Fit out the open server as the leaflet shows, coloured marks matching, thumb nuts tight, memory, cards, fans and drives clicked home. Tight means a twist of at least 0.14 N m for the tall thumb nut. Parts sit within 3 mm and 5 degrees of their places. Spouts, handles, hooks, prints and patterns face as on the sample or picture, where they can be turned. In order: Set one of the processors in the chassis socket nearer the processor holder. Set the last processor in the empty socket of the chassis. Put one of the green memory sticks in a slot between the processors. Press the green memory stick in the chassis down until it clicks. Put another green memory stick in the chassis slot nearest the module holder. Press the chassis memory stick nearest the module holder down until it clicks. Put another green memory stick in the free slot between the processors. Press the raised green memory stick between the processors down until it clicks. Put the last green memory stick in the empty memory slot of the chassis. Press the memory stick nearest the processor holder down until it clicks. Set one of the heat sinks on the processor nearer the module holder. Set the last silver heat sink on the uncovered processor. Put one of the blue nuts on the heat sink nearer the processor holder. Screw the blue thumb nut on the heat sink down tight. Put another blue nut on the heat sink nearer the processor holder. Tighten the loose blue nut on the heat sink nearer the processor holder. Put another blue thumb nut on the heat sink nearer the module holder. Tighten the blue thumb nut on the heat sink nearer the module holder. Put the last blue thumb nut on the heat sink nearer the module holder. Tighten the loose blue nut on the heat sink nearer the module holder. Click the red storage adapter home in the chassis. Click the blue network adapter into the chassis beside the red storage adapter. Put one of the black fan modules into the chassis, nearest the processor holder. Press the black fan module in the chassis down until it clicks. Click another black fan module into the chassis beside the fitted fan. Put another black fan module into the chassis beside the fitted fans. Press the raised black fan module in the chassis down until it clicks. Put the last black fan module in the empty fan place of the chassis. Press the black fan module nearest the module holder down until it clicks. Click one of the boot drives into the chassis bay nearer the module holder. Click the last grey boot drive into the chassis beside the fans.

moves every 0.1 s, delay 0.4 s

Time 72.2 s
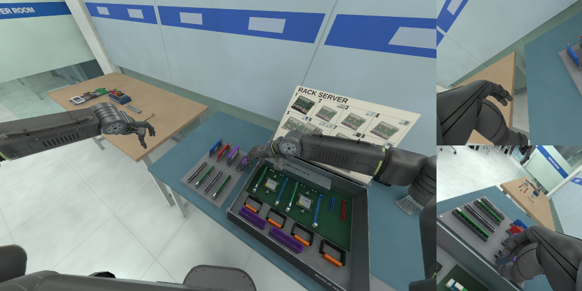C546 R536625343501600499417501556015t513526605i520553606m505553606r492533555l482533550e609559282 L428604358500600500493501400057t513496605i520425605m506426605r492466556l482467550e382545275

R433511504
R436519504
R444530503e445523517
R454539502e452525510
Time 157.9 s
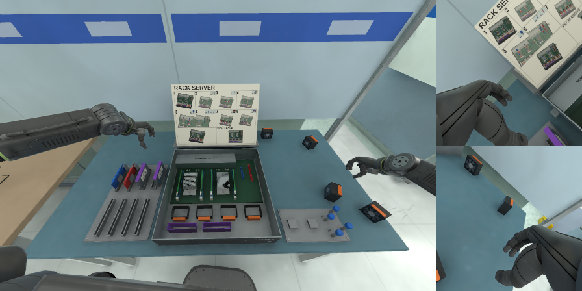C546 R650637342500600500508500600031t513518605i520561606m506561605r492534556l482533550e627565257 L427604358500600500493500400057t513496605i520425605m506426605r492466556l482467550e383545273

B505568440
B504565443
B504560447
B504553453
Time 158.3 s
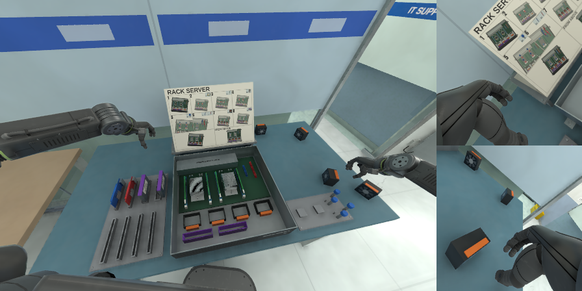C546 R651637342500600500508500600031t513518605i520561606m506561605r492534556l482533550e627565258 L427604359500600500493500400057t513496605i520425605m506426605r492466556l482467550e383545272

B503545460
B502536469
B501526478
B500514487
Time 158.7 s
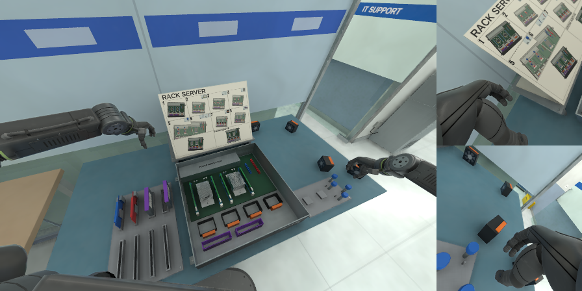C546 R651637342500600500508500600031t513518605i520561606m506561605r492534556l482533550e628565257 L428604359500600500493501400057t513496605i520425605m506426605r492466556l482467550e384545273

hold
hold
hold
hold
